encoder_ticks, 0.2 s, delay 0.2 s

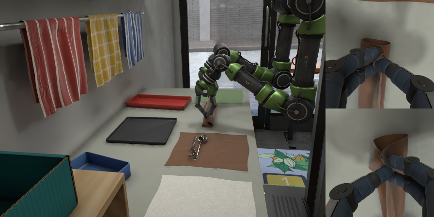R joints -19 -3 127 -11 -86 -164, 458 -101 76, 0 0 -100, -100 0 0, 0, tips 0 7 141, 12 19 146, -12 18 145. L joints -19 -5 128 -13 -85 -164, 447 132 65, -1 0 -100, 100 0 -1, 0, tips 0 2 146, 12 -9 146, -12 -8 148. Torso joints 549. Base. Camera 329 1328 515, 24 -91 -33, -97 -23 -6
1833,2018,3494,1919,1069,182,0,0,7,141,12,19,146,-12,18,145,1827,1992,3503,1900,1080,179,0,0,2,146,12,-9,146,-12,-8,148,549,0,0,2048

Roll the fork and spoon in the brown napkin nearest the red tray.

1838,2028,3480,1921,1076,178,0,0,10,139,12,13,144,-12,13,144,1832,2000,3492,1902,1085,176,0,0,-12,138,12,1,143,-12,5,142,549,0,0,2048
